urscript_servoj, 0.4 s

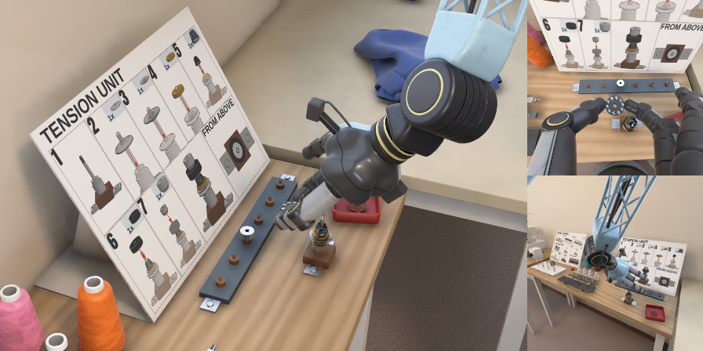R joints 47 44 53 139 44 -47 39, 648 -48 117, 63 -15 -76, -23 -97 0, 30, tips 0 -28 176, 30 105 170, 0 25 178, -30 105 171. Torso joints 480. Camera 532 808 778, 15 -80 -58, -98 -20 2
servoj([0.8198, 0.7698, 0.9175, 2.4346, 0.7693, -0.8271, 0.6881])
rq_move(205)
set_thumb([0.000, -0.028, 0.176])
set_index([0.030, 0.105, 0.170])
set_middle([0.000, 0.025, 0.178])
set_ring([-0.030, 0.105, 0.171])
set_torso([0.480])

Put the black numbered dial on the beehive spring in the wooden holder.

servoj([0.9138, 0.7628, 0.9129, 2.5176, 0.6624, -0.8347, 0.7301])
rq_move(230)
set_thumb([0.000, -0.025, 0.175])
set_middle([0.000, 0.021, 0.176])
set_ring([-0.030, 0.105, 0.170])
